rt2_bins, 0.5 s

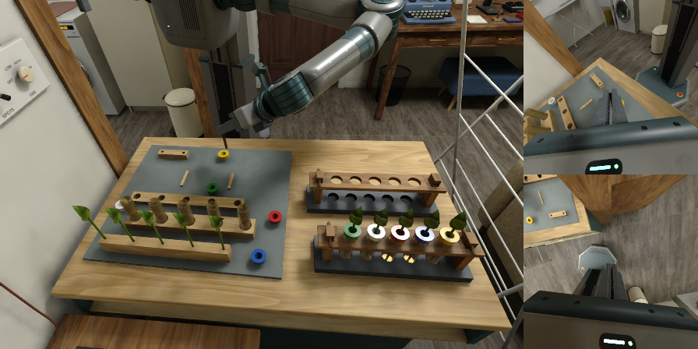R 373 -141 1260, 0 0 -100, 0 -100 0, 2. L 462 347 1012, -6 -79 -61, -96 22 -19, 6. Base. Camera 998 744 1485, -62 -33 -71, -43 90 -5

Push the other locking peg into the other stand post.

0 128 128 128 128 128 128 243 103 221 124 178 100 92 255 128 128 128
